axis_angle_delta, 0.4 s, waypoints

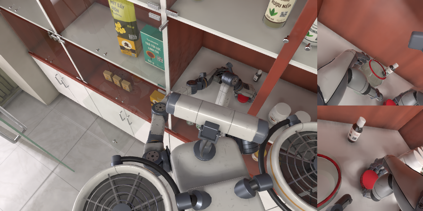R 374 -346 1315, 0 -1 -100, -17 -99 1, 49, tips 15 17 124, 21 80 125, 4 82 125, -13 75 121, -28 77 109. L 483 -304 1350, -36 -90 -22, -93 37 0, 96, tips 15 9 124, 20 -102 125, 4 -103 125, -13 -103 122, -28 -102 103. Camera -223 168 2466, 49 -5 -87, -21 -98 -6

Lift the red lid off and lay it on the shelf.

right position: 0.0 0.0 0.0; rotation: -0.98 0.21 0.04 0.1; gripper: 3.7; thumb: 0.0 -0.1 0.0; index: 0.0 0.1 0.0; middle: 0.0 0.1 0.0; ring: 0.0 0.1 0.0; little: 0.0 0.1 0.0
left position: 0.0 0.0 0.0; rotation: 0.17 -0.96 -0.23 0.8; thumb: 0.0 0.0 0.0; index: 0.0 0.0 0.0; middle: 0.0 0.0 0.1; ring: 0.0 0.0 0.0; little: 0.0 0.0 0.0
